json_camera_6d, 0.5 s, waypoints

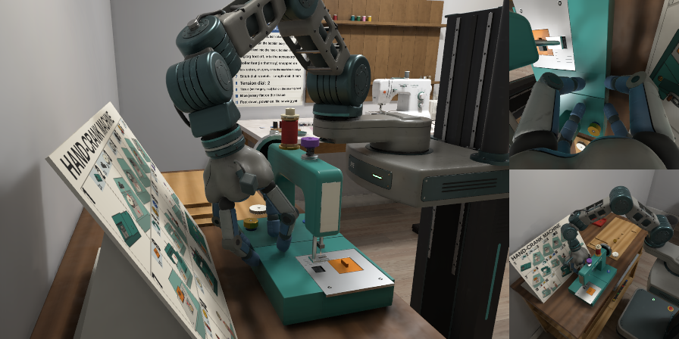R 13 113 616, 33 88 33, -82 10 56, 52, tips 0 -33 158, 36 0 158, 0 38 159, -35 0 158. Base. Camera 324, 0 -97 -26
{"arm": {"position": [0.013, 0.113, 0.616], "rotation": [-0.460, 0.455, -0.762, -0.823, 0.103, 0.559], "gripper": 0.052, "thumb": [0.000, -0.033, 0.158], "index": [0.036, 0.000, 0.158], "middle": [0.000, 0.038, 0.159], "ring": [-0.035, 0.000, 0.158]}, "base": [0.000, 0.000, 0.000]}

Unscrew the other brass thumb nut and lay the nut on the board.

{"arm": {"position": [-0.008, 0.097, 0.607], "rotation": [-0.441, 0.476, -0.761, -0.822, 0.126, 0.555], "gripper": 0.022, "thumb": [0.000, -0.034, 0.158], "index": [0.012, 0.000, 0.149], "middle": [0.000, 0.009, 0.147], "ring": [-0.034, 0.000, 0.158]}, "base": [0.000, 0.000, 0.002]}
